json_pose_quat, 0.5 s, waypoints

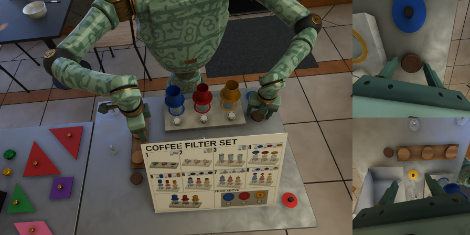R 487 -262 201, 0 0 -100, -100 -1 0, 72. L 454 210 18, -1 0 -100, 49 87 0, 69. Base. Camera 867 -176 838, -52 5 -85, 24 97 -9
{"right": {"position": [0.487, -0.262, 0.201], "rotation": [0.000, 0.710, -0.704, -0.001], "gripper": 0.072}, "left": {"position": [0.454, 0.210, 0.018], "rotation": [0.003, -0.252, -0.968, 0.001], "gripper": 0.069}, "base": [0.000, 0.000, 0.000]}

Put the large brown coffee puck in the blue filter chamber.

{"right": {"rotation": [-0.001, 0.711, -0.703, -0.002]}, "left": {"position": [0.454, 0.210, 0.017], "gripper": 0.045}}
